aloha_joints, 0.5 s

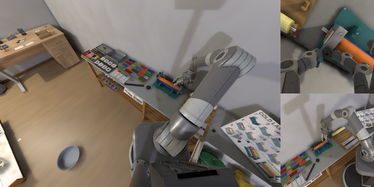R joints 49 50 23 88 -38 55 -111, 573 -345 134, 0 0 -100, 20 98 0, 20, tips 0 -23 175, 30 94 176, 0 20 178, -30 95 176. Torso joints 846. Base. Camera 9 150 897, 54 -4 -84, -8 -100 0
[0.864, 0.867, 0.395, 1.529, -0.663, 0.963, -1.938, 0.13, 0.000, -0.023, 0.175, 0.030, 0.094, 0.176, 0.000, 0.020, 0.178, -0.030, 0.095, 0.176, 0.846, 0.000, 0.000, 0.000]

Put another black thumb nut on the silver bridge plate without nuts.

[0.792, 0.848, 0.284, 1.529, -0.533, 0.937, -1.452, 0.03, 0.000, -0.014, 0.172, 0.030, 0.094, 0.176, 0.000, 0.004, 0.172, -0.030, 0.095, 0.176, 0.846, 0.000, 0.000, 0.000]
